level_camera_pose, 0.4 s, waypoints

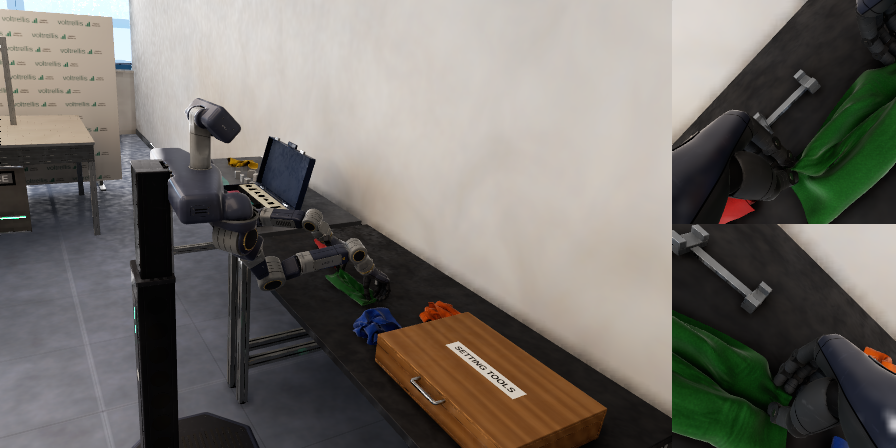R 210 934 1761, -1 100 0, 84 1 54, 18, tips 15 30 124, 21 64 125, 4 63 125, -13 62 122, -27 65 109. L 91 905 1923, 5 100 3, -94 6 -32, 0, tips 16 -40 125, 23 -52 126, 3 -47 126, -13 -47 122, -28 -49 109. Base. Camera 1799, 3 35 94, 100 -8 0
R553733690499600500584501554018t500500500i500500500m500500500r500500500l500500500 L523726731505600503406506468000t500500500i500500500m500500500r500500500l500500500 B500500500

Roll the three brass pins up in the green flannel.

R551734690499600499584502554004t500506500i500492500m500493500r500492500l500493500 Lt502478491i497513495m501506497l501500500
